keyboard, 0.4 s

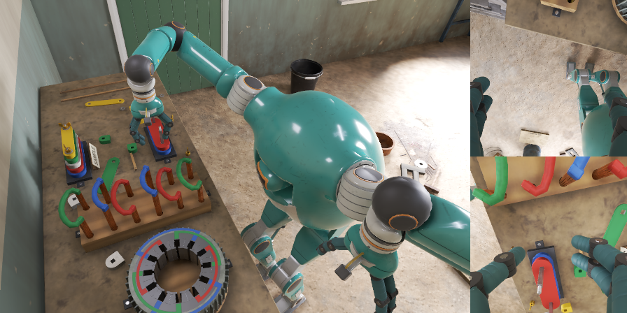R -232 659 752, 1 100 1, -96 1 -27, 53, tips 0 -36 146, 12 34 146, -12 34 147. L 235 575 265, 0 100 0, -56 0 83, 126, tips 0 75 145, 12 -74 147, -12 -74 147. Base. Camera 846, 2 70 71, 100 -3 0

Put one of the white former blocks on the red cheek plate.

R> a80 r1 s40 i1 e34 index 0 1 0
